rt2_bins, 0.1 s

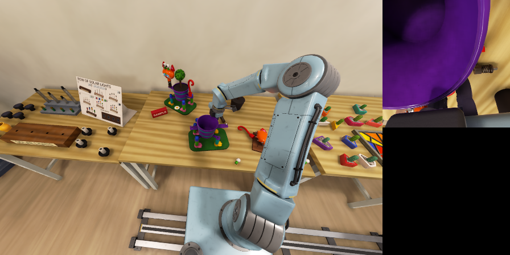R 539 95 128, 0 0 -100, 90 43 0, 10. Base. Camera 16 192 693, 63 6 -78, 10 -100 0

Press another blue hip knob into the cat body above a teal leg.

0 128 128 128 128 128 128 219 128 128 128
